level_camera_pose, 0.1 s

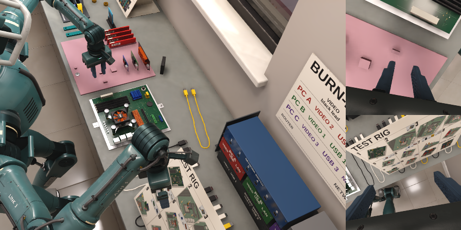R 54 807 382, 17 98 4, 22 0 -98, 110. L -198 1109 1019, 1 100 0, -82 1 -57, 31. Base. Camera 1170, 9 80 59, 99 -11 0
R514702346517598504522500402110 L450777505501600500418501443031 B500500500

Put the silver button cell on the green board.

R513702346517598504522500402110 L435780510500600500421500439031
